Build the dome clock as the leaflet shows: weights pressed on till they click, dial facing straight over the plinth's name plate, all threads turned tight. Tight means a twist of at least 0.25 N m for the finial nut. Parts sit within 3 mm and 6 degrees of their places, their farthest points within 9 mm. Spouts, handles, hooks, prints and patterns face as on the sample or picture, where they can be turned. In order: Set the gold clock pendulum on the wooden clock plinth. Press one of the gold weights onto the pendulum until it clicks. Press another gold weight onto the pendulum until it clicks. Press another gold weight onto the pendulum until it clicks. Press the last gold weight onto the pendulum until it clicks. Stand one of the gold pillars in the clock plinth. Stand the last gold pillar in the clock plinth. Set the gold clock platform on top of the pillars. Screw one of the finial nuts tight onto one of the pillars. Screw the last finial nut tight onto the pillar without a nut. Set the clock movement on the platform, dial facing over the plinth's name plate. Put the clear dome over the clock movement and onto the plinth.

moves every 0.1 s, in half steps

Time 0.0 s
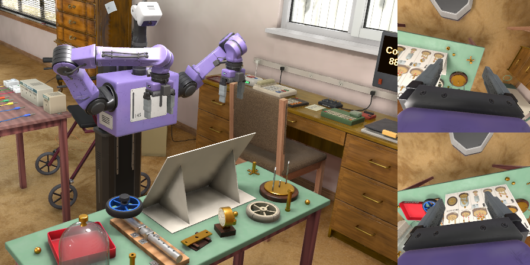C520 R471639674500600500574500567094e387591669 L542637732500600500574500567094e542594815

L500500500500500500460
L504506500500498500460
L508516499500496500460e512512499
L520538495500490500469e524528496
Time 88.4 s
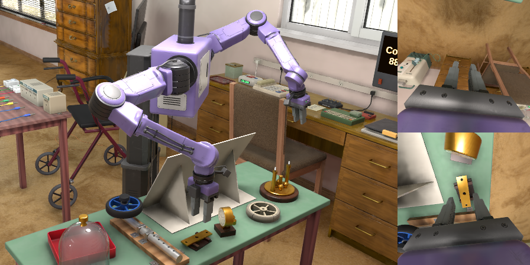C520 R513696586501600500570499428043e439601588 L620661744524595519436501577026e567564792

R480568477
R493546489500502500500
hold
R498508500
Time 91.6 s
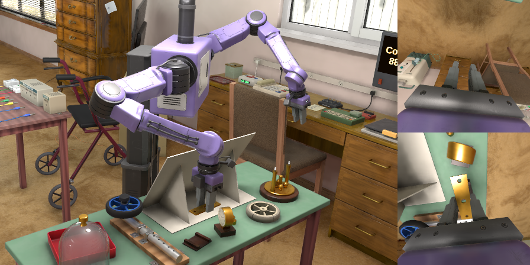C520 R519684589500600499569500428031e440600587 L620661745524595520436501577026e567564792

R608456569
R613476574
R615486576
R615490578502498498500
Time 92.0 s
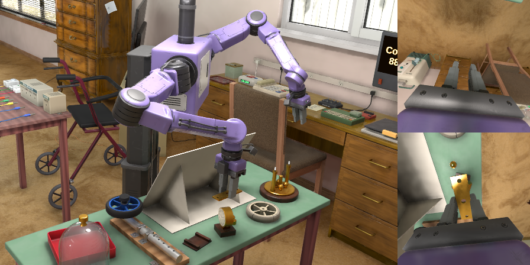C520 R537679601499600499570500428031e462601575 L621661744524595520436500577026e567564792

R615490580
R613492586
R608492591
R602492599
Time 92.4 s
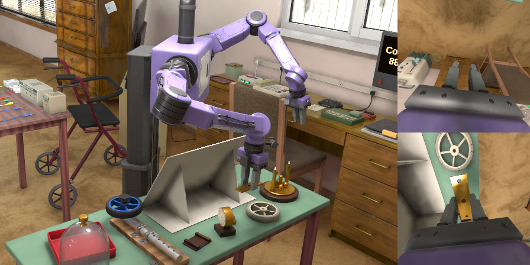C520 R556677615499600500570500429031e491595571 L621661744524595520436500577026e567564792

R595492605
R585492612
R578492618500498498500e636494557
R570492623
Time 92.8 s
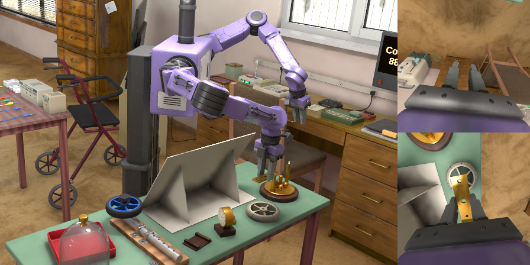C520 R571676633499600499570500429031e517591577 L621661744524595520436500577026e567564792

R566492627
R562492626
R562492628
R562492628
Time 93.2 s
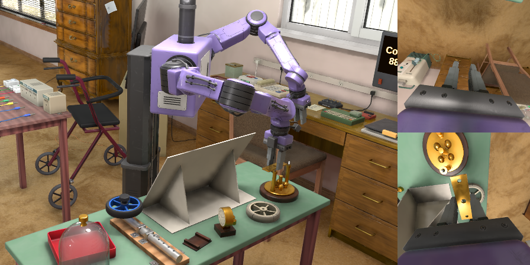C520 R582675654499600499571500429031e536591591 L621661744524595520436500577026e567564792

R560494626
R554506616
R547518601
R532530566
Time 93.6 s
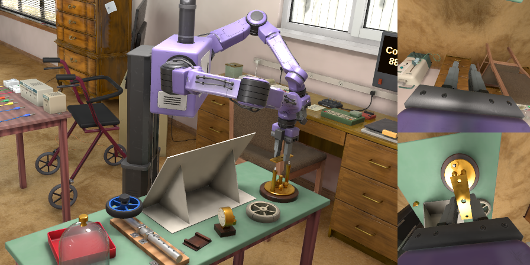C520 R591676674499600499571500429031e549593607 L621661745524595520436500577026e567564792

R518534533502498498500
R507526509
hold
hold
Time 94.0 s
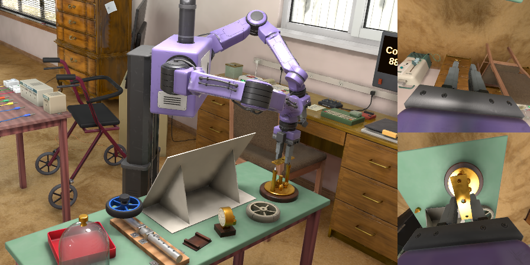C520 R593680679500600500571500430031e551596612 L621661744524595520436500577026e567564792

hold
hold
R500506500500502500500
R498514500
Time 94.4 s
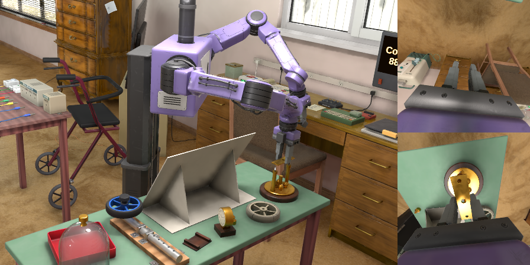C520 R594680679500600500571500430031e551597612 L621661745524595519436501577026e567564792

R498520500
R498522500
R500520500
R500518500
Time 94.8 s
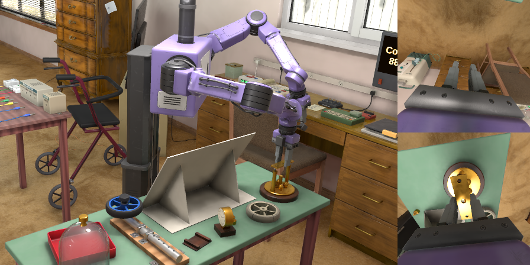C520 R593684679500600500571500429031e552599612 L621661744524595520436500577026e567564792

R500512500
hold
hold
hold
R500502500
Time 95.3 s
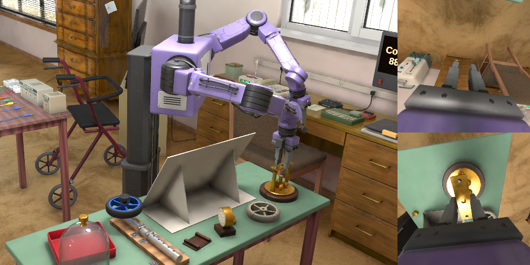C520 R593686679500600500571500429031e552600613 L621661744524595520436500577026e567564792

R500506500
R500508498
hold
R498502498500498500500
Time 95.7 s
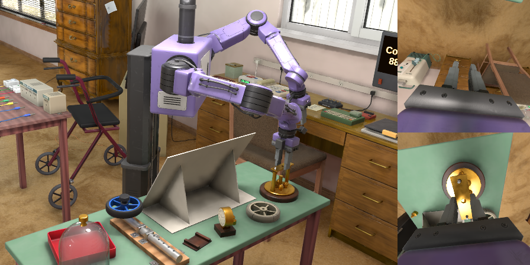C520 R593687678500600500571500429031e552600613 L621661744524595519436500577026e567564792

R498500498
R498500496
R500500496500498500500
hold
hold
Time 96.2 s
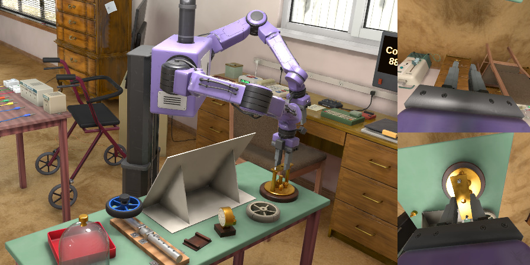C520 R593687678500600500572500430031e551600612 L621661745524595519436501577026e567564792

R500504498500500500500
R500508500500502500500
hold
hold
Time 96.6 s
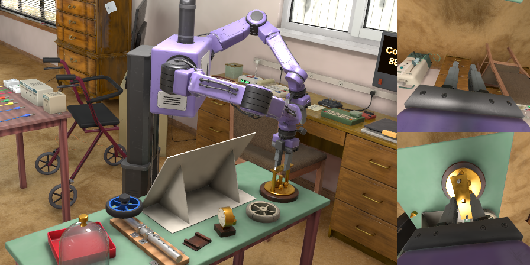C520 R593688678500600500571500430031e552601613 L621661744524595520436501577026e567564792

hold
R500504500500500500510 L490504495500494500510
R500502500 L477510490498488502500
R500490502 L451520483498476504500
R498472500 L430528473496468506500
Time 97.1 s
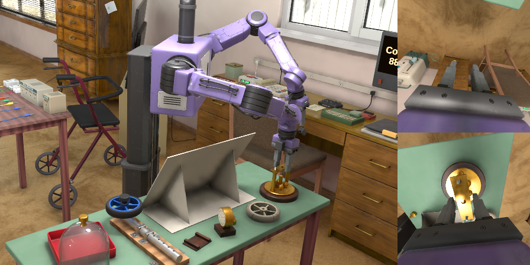C520 R593688678500600500571500430041e552601613 L617662743522595520431501573036e567564792

R493444489 L414534466494460506500
R486422473e482460463 L406538462494456506500
R474420440e463456431 L402540461492452505500
R460428413 L401540459492452505500
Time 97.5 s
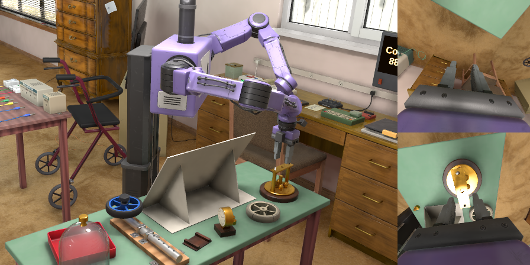C520 R591677674500600500571500430041e549595607 L602669737514597521415500553036e570566789

R451438392 L401538457492454505500
R446442384 L403538457492454503500
R446444384 L403540457492454503500
R444444384 L403540459490452503500
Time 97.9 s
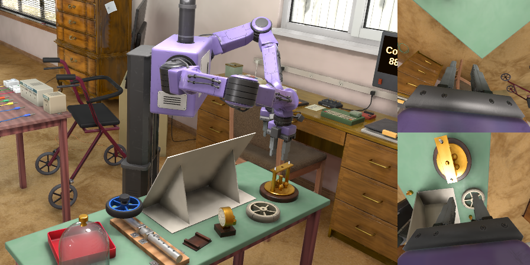C520 R583667656501600500571500430041e535588590 L586675730506598519404500528036e573571786

R446444386 L403540459490452503500
R446446384 L404540460490452501500
R446446384 L405538458490452501500
R444446384 L405540458490452499500
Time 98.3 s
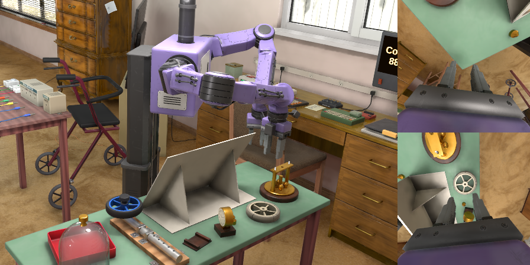C520 R574657636501600501571500430041e516584578 L569682723500599515400500501036e576578782

R446444384 L405538458490452499500
R446444386 L405540458490454499500
R446444386 L405538458490454499500
R446446386 L407540458490452497500
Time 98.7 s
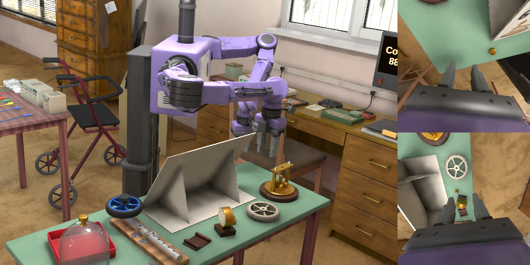C520 R565648617501600501571500430041e494587571 L553689716498600509404500474036e579588776

R447448390 L407538458490452497500
R453454399 L408540460490452497500
R463464421 L418546464492454495500
R476474444 L434554471492456495500
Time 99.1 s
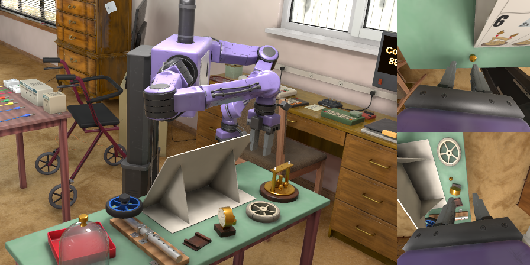C520 R557639600501600501571500430041e479594571 L538696709498600504415500448036e580600768

R486486469 L459552481494466496500
L481544491496478498500
L494528498
L500514500498496500500
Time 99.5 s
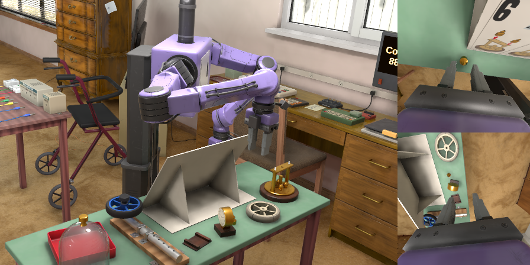C520 R555638596500600500571500430041e476596571 L532704706500600501424500435036e578609764

hold
L500500500
hold
hold
L498510502
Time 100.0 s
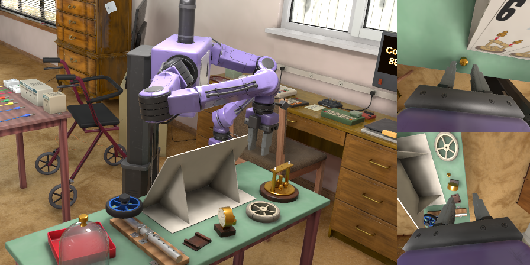C520 R555638596500600500571500430041e476596571 L532704706500600500424500435036e578609764

L498522504
L496540504
L498552502
L498550502
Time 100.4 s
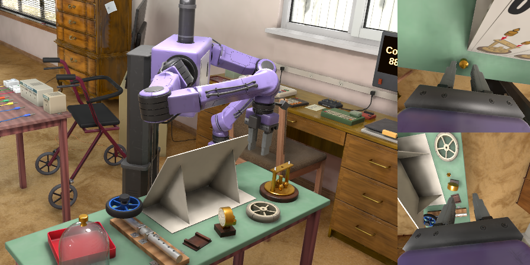C520 R555638596500600500571500430041e476596571 L532710707499600501424500435036e577613763

L500540500
L500524502
hold
hold
